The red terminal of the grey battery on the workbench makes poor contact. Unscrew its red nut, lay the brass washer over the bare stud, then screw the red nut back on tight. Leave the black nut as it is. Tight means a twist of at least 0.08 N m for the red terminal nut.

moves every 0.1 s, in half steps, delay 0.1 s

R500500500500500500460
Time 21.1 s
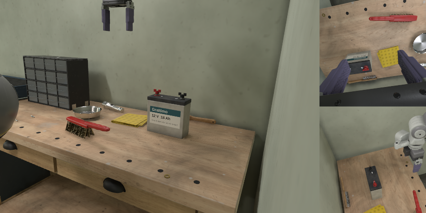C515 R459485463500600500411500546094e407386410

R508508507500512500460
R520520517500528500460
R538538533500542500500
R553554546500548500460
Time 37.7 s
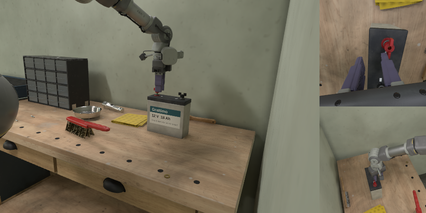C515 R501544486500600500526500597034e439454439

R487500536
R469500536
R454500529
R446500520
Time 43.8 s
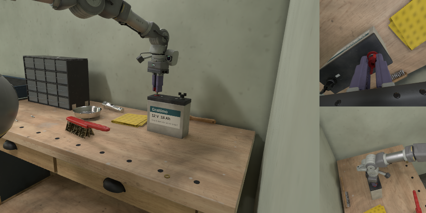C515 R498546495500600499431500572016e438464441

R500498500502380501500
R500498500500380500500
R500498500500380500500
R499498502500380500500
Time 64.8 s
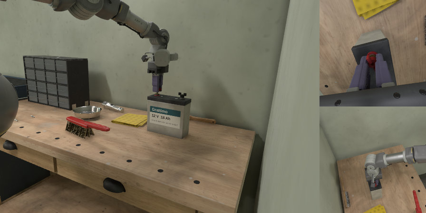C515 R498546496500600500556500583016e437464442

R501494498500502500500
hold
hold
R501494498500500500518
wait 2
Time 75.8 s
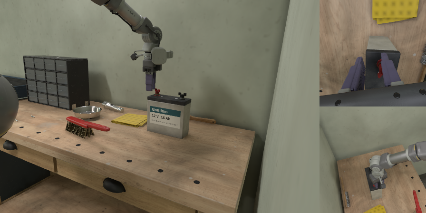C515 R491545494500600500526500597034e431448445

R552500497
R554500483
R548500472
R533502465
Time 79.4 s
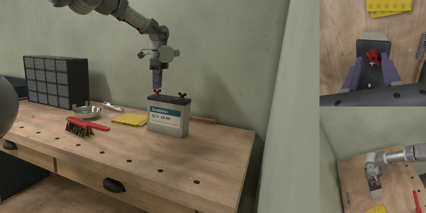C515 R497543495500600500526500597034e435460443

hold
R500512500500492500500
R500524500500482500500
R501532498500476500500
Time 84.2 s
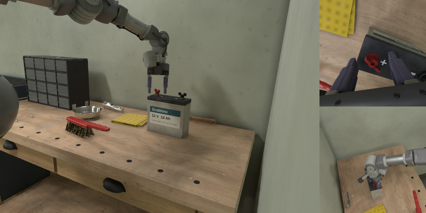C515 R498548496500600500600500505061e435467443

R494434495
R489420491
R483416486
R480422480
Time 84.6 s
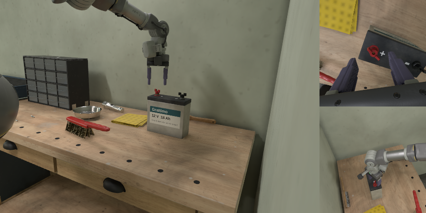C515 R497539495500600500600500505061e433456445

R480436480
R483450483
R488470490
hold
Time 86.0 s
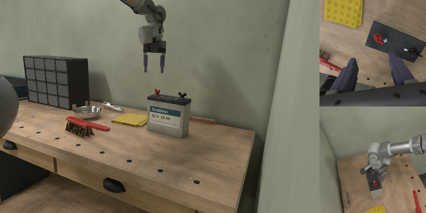C515 R493525491500600500600500505061e428439445

done
